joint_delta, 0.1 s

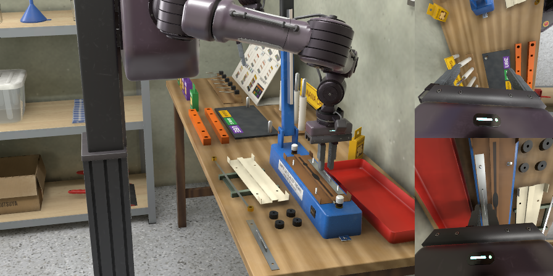R joints 81 33 -106 93 -70 -9 60, 461 -135 97, 0 0 -100, -100 1 0, 15. L joints 134 79 -131 126 -74 4 -150, 412 304 281, 19 -11 -98, -94 27 -22, 110. Torso joints 789. Base. Camera -105 -1372 726, 18 91 -38, 98 -20 -1

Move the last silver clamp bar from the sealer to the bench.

R487495495486514493491500 B500500500
